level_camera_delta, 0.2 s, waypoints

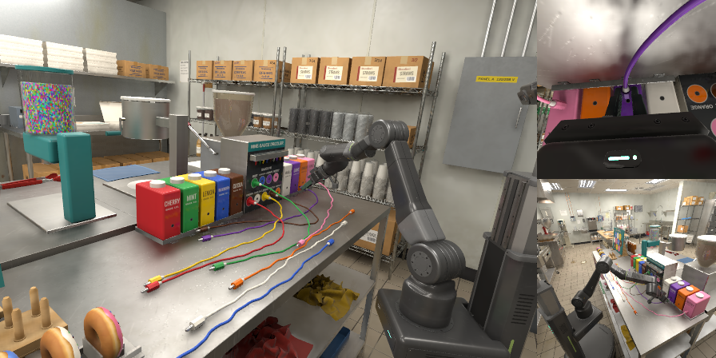R 213 414 1510, -56 71 41, -59 0 -81, 16. Base. Camera 471, 2 25 97, 100 -7 0

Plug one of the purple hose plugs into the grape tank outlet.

R488497509497499497484 B500500500
